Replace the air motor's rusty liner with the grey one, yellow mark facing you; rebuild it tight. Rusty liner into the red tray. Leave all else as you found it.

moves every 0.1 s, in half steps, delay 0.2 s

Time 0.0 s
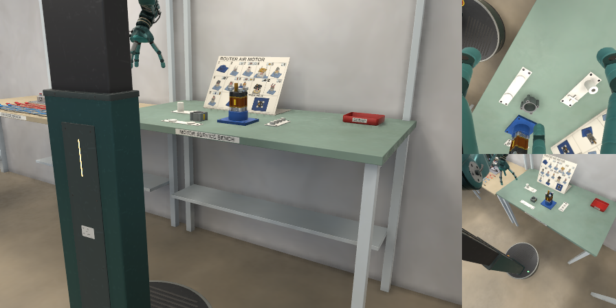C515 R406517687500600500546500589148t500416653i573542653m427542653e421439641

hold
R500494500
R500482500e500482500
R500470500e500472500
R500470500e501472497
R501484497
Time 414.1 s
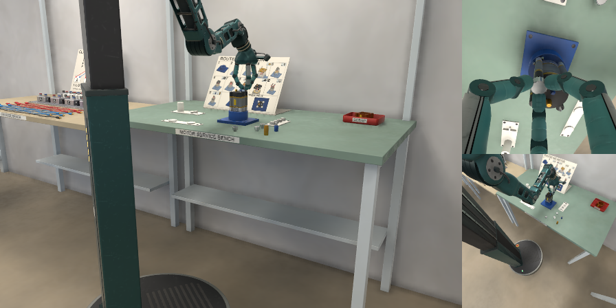C515 R516538672500600500423500437016t500483650i515508651m487507651e474494603

R500500500500628500500
R500500500499622498500
R500500500499608498500
R500498500498596501500
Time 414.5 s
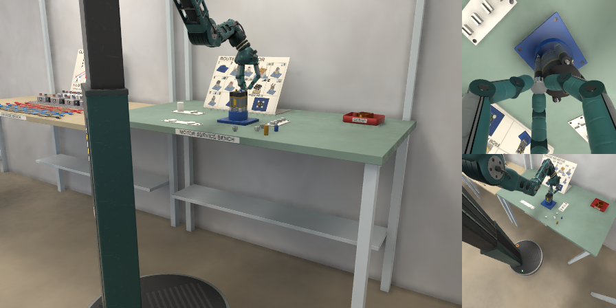C515 R517538673499600500402499519016t500483650i514508650m487507651e475485615

R500498500500578500500
R499498498500546500500
hold
hold
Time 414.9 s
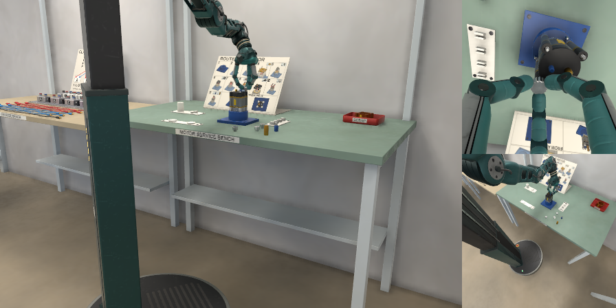C515 R517538673501600500440500580016t500483650i515508651m487507651e480469626

R497496499500494500500t500507497i489494494m511493493
R498494501500482500500t500503499i495497498m505497498
R498496501500452500500t500499500i501500500m500500501
R498496501500420500500m499500500
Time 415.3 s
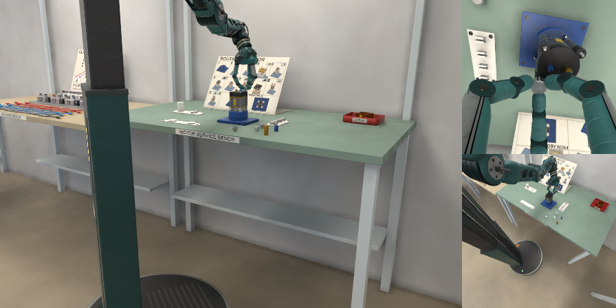C515 R517538672500600500440500580016t500483651i515508651m487508651e481468627

R497498499500398500500
R499498496500384500500
R501502496500376500500
R501504497500374500500
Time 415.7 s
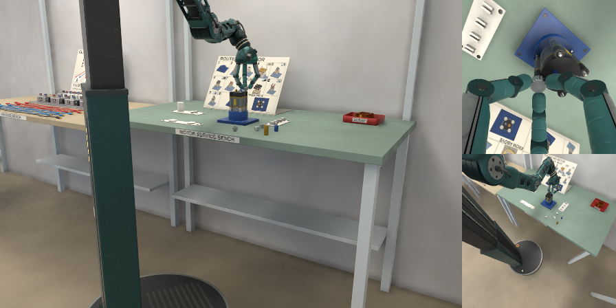C515 R516538673500600500406500534019t500481651i516509651m486508651e476480619

R502506499500374500500
R500504500502374499500m501499499
R502502499502402499500t500500501i499499500m502499499
R502500499t500504498i493496497m508495496
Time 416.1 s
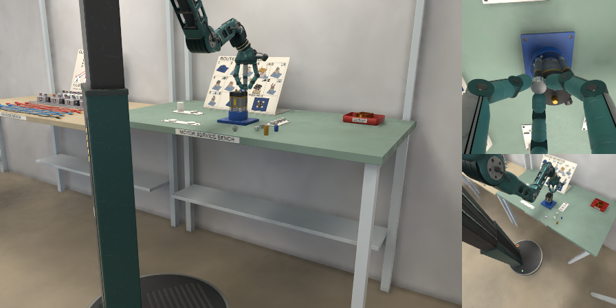C515 R516538673500600499414499449020t500481651i516509651m485509651e474492607

Rt500509496i487492493m514492493
R500500500501506502500t500507497i489494494m512493494
R502500499501534502500t500504498i492495496m508495496
R502500499500578500500
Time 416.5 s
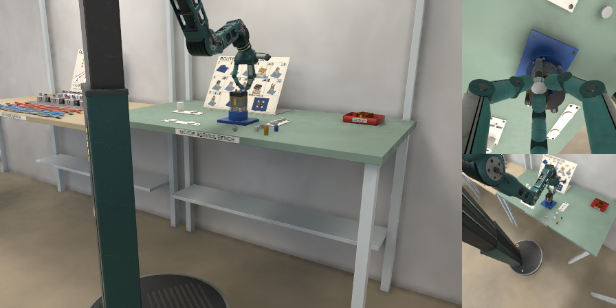C515 R516538673500600500434500424017t500483650i515509651m487508651e475494602

R500500500500612500500
R500500500500624500500t500505498m509495495
R500500500500626500500t500507497i490494495m511494494
R500500500497628499500t500508497i489493494m512493493
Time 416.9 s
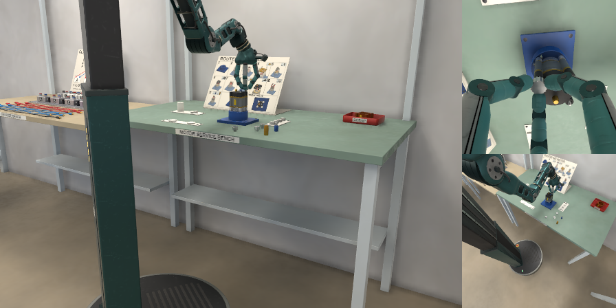C515 R516538673499600500408499462017t500482650i515508651m487508651e474492606

R500500500497618499500i488493494m513492493
R499500498500602500500
R499500498500592500500i489493494m512493493
R499498498498564501500t500504498i495497497m506496497
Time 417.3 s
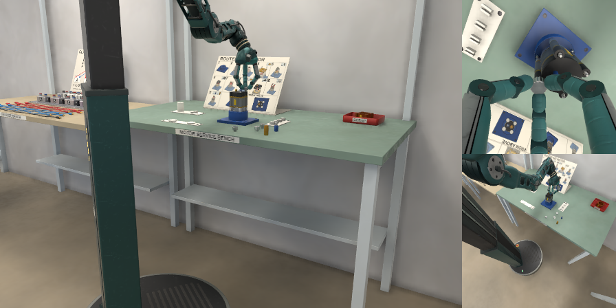C515 R517538673500600500416500554016t500482650i514508650m487508651e476480619

R499496498498524501500t500499500i501500500m500500499
R499496498500474500500m499500500
R497496499500432500500
R497498499500404500500
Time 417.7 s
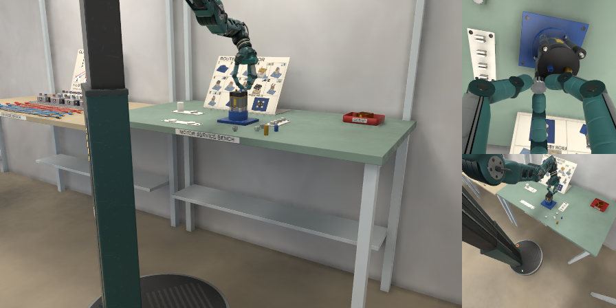C515 R517538673500600500439500579019t500481651i516509651m486508651e481468627

R499498498500388500500
R499500498500378500500
R502504499500374500500
R502506499502374499500
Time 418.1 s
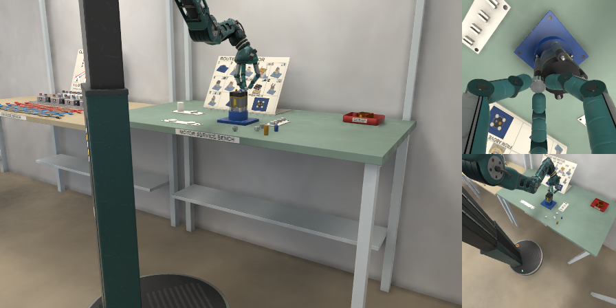C515 R516537673500600500402500522020t500481651i515509651m485509651e476482617

R501504497502374499500
R501502497502386499500t500498501i502501501m499501501
R502500499502432499500t500502499i496498498m505497498
Rt500508497i489494495m511494494
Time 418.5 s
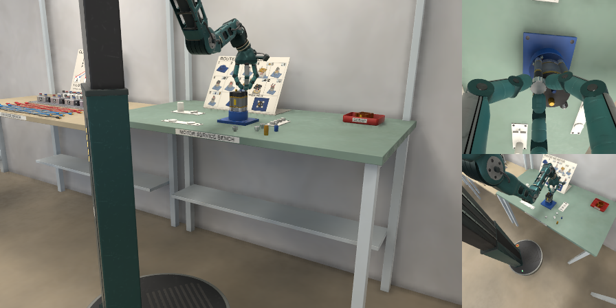C515 R516538672500600500421500438020t500481651i516509651m485509651e474493605

R500500500501502502500t500510496i486492493m514492492
R501500502500518500500t500504499i492496497m509495496
R500500500500560500500
R500500500500602500500
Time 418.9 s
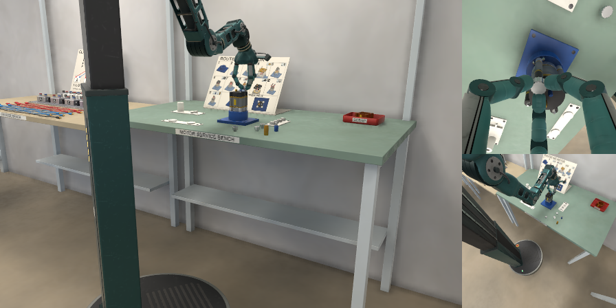C515 R516538672500600500433500425016t500483650i514508650m486508651e475495602

R501502502498624501500t500506497i491495495m510494494
R501500502498626501500t500507496i490494494m511493493
R500500500500626500500t500508496i488493493m513493492
R500500500499622498500
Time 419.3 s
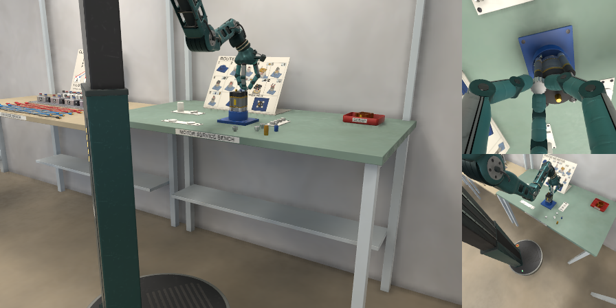C515 R516538673499600500401499486016t500482651i514508651m487508651e474491608

R500500500499610498500m512493493
R500498500500596500500
R500498500500578500500
R499498498498546501500
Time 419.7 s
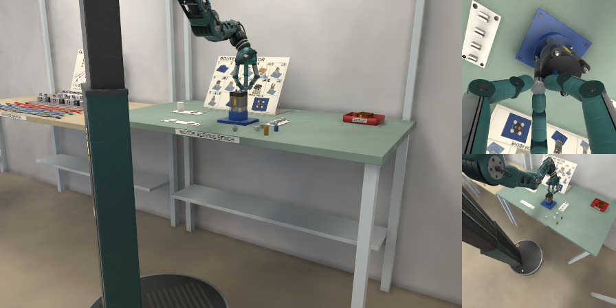C515 R517538673501600500422500562016t500482650i514508650m487508651e477478621

R499498498
hold
hold
hold
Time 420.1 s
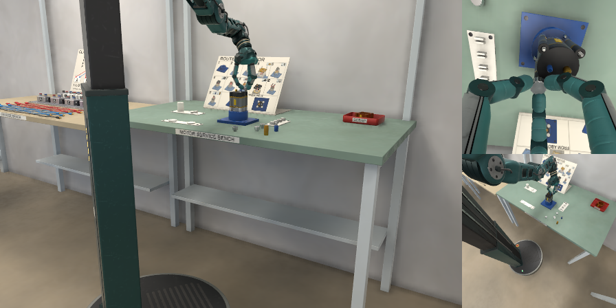C515 R517538673500600500442500582016t500482650i514508650m487508651e481467627

R500496500500494500500i489494495m511493494
R500494500500484500500t500503499i495497498m505497498
R500496500500452500500t500499500i500500499m499500500
R499496498502420499500i500500499
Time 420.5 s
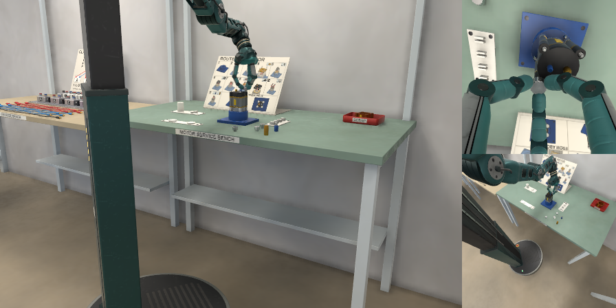C515 R517538673500600500441500581016t500482650i514508650m487508651e481467627

R499498498502398499500
R499498498500384500500
R499502498500376500500
R501506497500374500500
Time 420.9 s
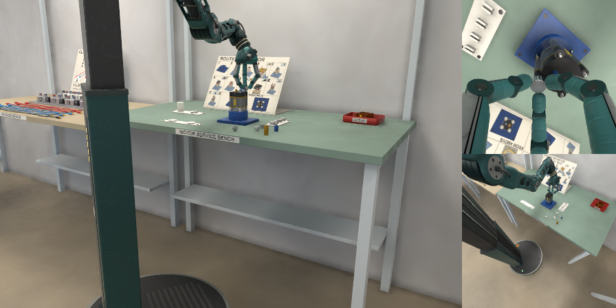C515 R516538673500600500410500544019t500481651i515509650m485508651e476480619

R501506497500374500500t500501500
R500502500500374500500
R502500499502402499500i498499500m503498499
Rt500505498i492496497m509495496
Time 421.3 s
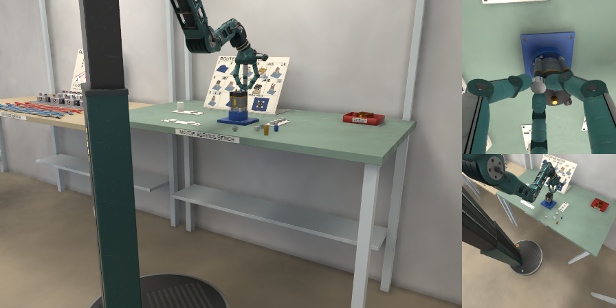C515 R516538672499600499409499459019t500481651i515509650m485508651e474492606

R500500500502492499500t500509496i487492493m514492492
R501500502500506500500t500506497i490494495m511494494
R500500500500532500500
R500500500501578502500
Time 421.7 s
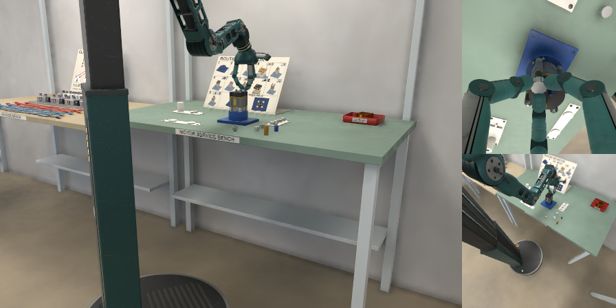C515 R516538672501600500434500425016t500483650i514508650m487507651e475495602

R500500500501612502500t500506497m511494494
R500500500500624500500t500507497i489494494
R500500500497626499500m512493493
R501500502497628499500
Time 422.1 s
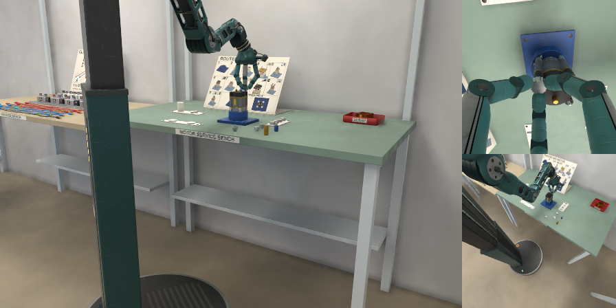C515 R516538672499600500404499472016t500482650i514508650m487508651e474492606

R501500502500618500500t500507497
R500500500500604500500
R500500500500592500500m511493494
R500498500498562501500t500503499i495497498m506497498
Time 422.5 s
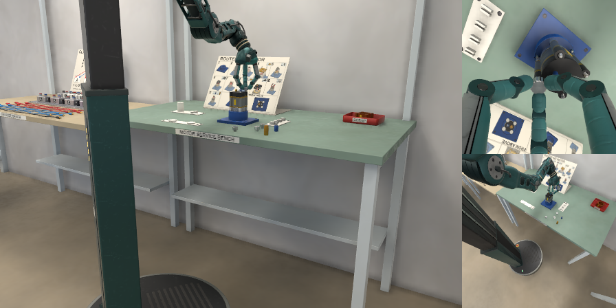C515 R517538673500600501416500554016t500483650i514508650m487507650e476480619

R500496500500522500500t500499500i500500501m501500500
R498496501500474500500i500500499m500500499
R498496501500432500500i499500499m500500499
R499498498500404500500
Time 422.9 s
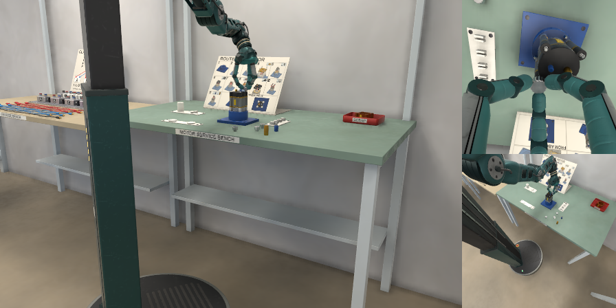C515 R517538673500600500438500579018t500481651i515509651m486508651e481468627

R499500498500388500500
R499502498500380500500t500502499
R502504499500376500500m501499500
R501506497502374499500t500503499
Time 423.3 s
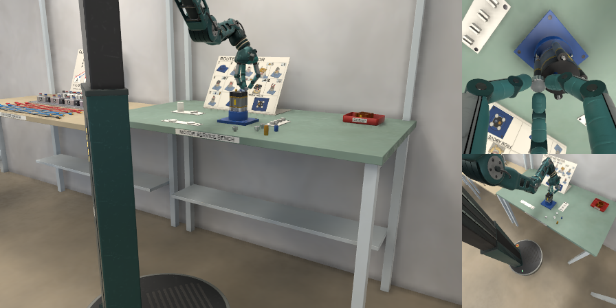C515 R516538673499600500402500521019t500481650i515509650m486508650e476482617

R501504497502374499500
R502502499502386499500t500498502i500500501m500500501
R503500501502432499500t500502500i494497498m506497498
Rt500507497i488493494m512493494
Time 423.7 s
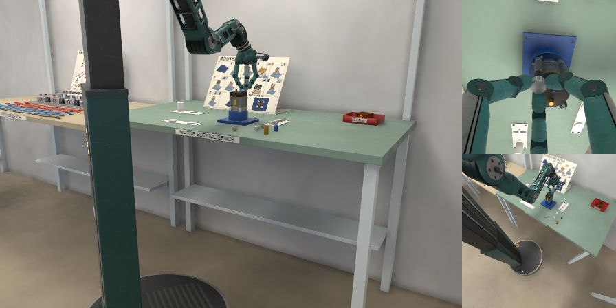C515 R516538672500600499421500438019t500482650i516509651m486508651e474493605

R500502500500502500500t500509496i486492493m513492492
R502500499500518500500t500507497
R500500500500560500500
R500500500500600500500i487493493
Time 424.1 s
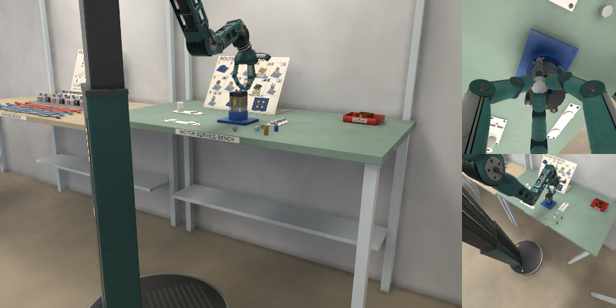C515 R516538673500600500434500425016t500483650i515509651m487507651e475495602

R500500500500622500500
R500500500498626501500
R500500500498628501500
R500500500499624498500
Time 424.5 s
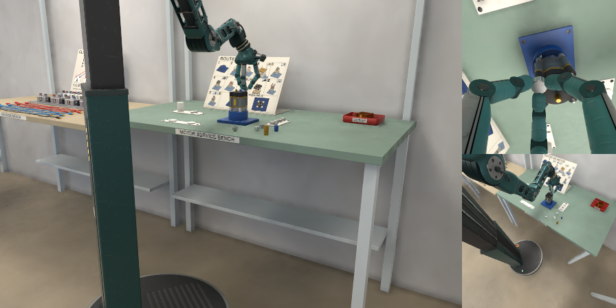C515 R517538672500600501401500485016t500483650i515509651m487507651e474491608

R500500500499610498500
R500500500500596500500
R500498500500578500500
R499498498498546501500
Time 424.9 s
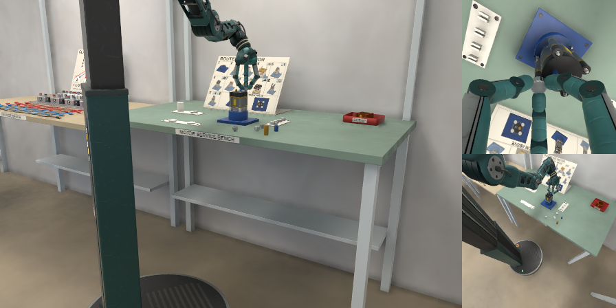C515 R517538673500600500417500555016t500483650i515508651m487507650e477478621

hold
hold
hold
hold
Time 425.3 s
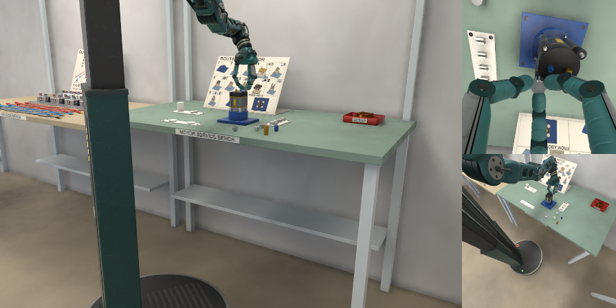C515 R517538673500600499442500581016t500483650i514508651m487507650e481467628

Rt500505498i492496496m508495496
R498496501t500501499i498499499m502499499
R498494501t500499500i501500500m499500500
R500492500
R499484498502498499500
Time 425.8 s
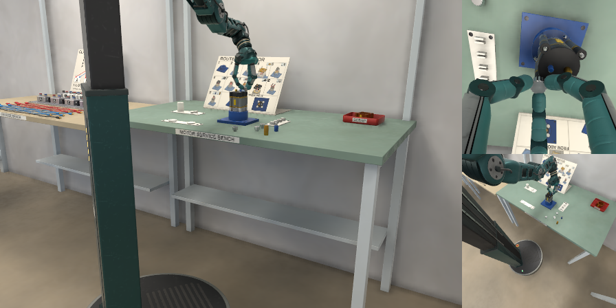C515 R517538673500600499442500581017t500482651i515509651m487508651e481466628

R499476496502492499500
R496476482500480500500t500496501i504502501m494503501
R491480467500468500500t500495501i505503501m493504501
R489484455500462500500t500495501i505503501
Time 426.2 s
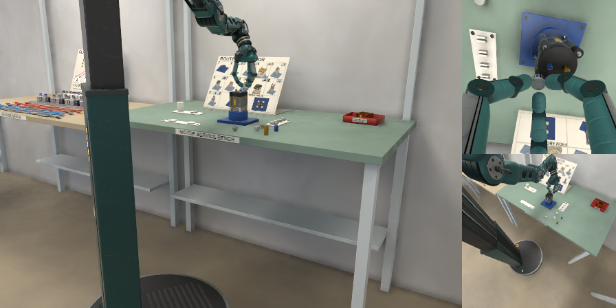C515 R516535672500600500440500580018t500481651i515509651m486508651e480470626

R485488437500460500500t500497501i504502501m496502501
R480494414498458501500
R476500396498460501500
R472504385500466500500
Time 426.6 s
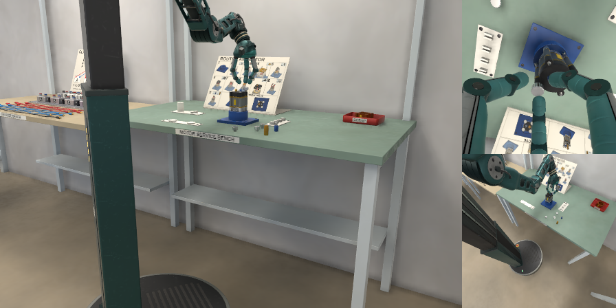C515 R515532666500600501425500566030t500476652i520512652m480512652e476485615

R473514380500470500500
R473532382498472501500
R475554394497470499500
R478580415497464499500
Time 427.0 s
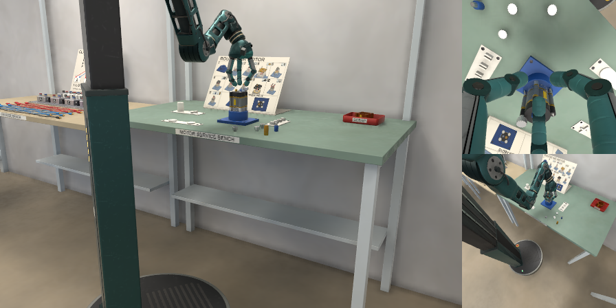C515 R509532642500600501409500542033t500475652i521512652m479512652e468501593

R484596440500460500500
R490600465500466500500
R497586484500476500500
R499562496500484500500
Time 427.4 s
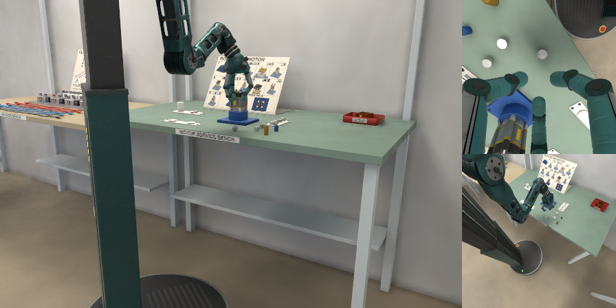C515 R505544625500600500402500522033t500475652i522512652m478512652e459508571

R500536500500490500500
R500516500
hold
hold
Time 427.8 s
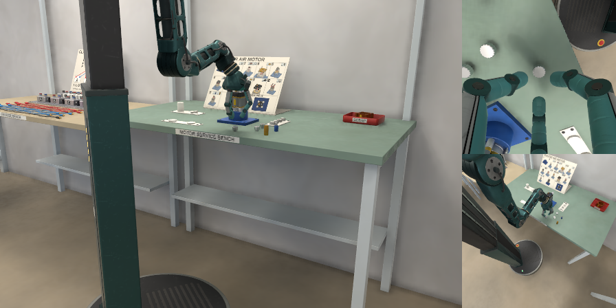C515 R504560622500600500400500505033t500475652i522512652m478512652e456509565

hold
R500510500
R500524500
R499536498
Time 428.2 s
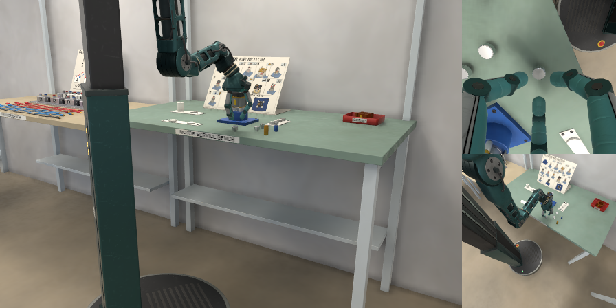C515 R504561621500600500400500504033t500475652i522512652m478512652e455509565

R501540497
R501536497
R500526500t500502500i498499500m502499500
R500516500t500505500i493496500m504498500
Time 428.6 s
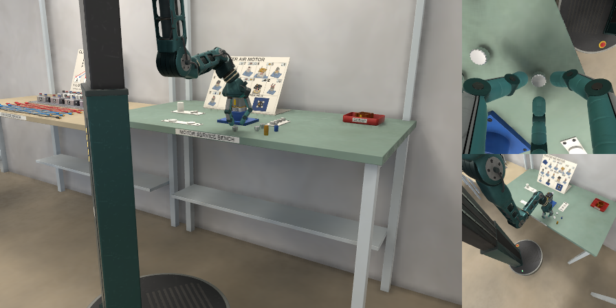C515 R504567621500600500400500504033t500475652i522512652m478512652e455509564

R501508502502500499500i496498500m504498500
Rt500505500i496498500m504498500
Rt500505500i496498500m504498500
Rt500504500m504498500
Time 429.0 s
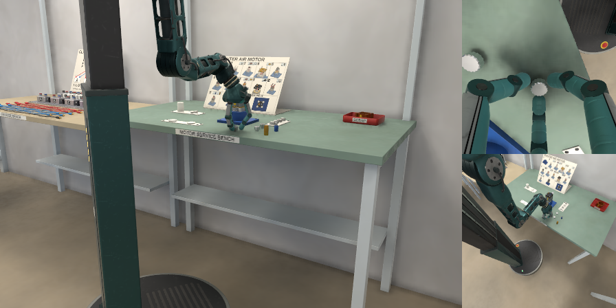C515 R504571621500600500400500504025t500479652i517510652m481511652e455509564

Rt500503499i496498498m504497498
Rt500507496i490494494m510494494
Rt500511494i485491491m515491491
Rt500511494i485491491m515491491
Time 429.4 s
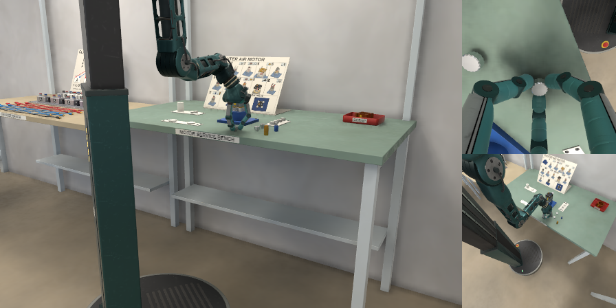C515 R504571621500600500400500504018t500483653i515509653m484509653e455509564

hold
R500492500500498500500
R500478500500494500500
R500454500500486500500
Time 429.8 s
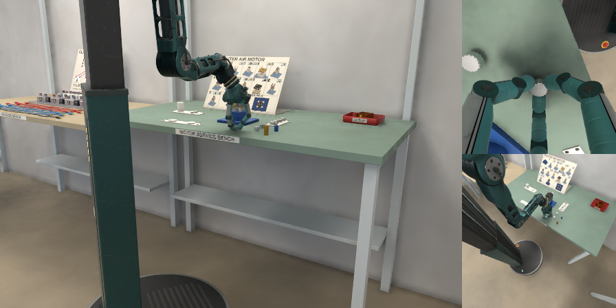C515 R504571621500600500400500504016t500484651i514508651m486508651e455509564

R500424500500478500500
R499396504500470500500
R499380515500462500500
R499378536500456500500
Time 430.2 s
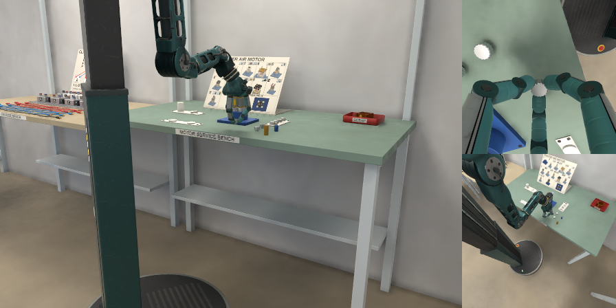C515 R504562621500600500400500495016t500484651i514508651m486508651e454509563

R497388560498452501500
R494412589498450501500
R493442612498452501500
R491470625501456502500
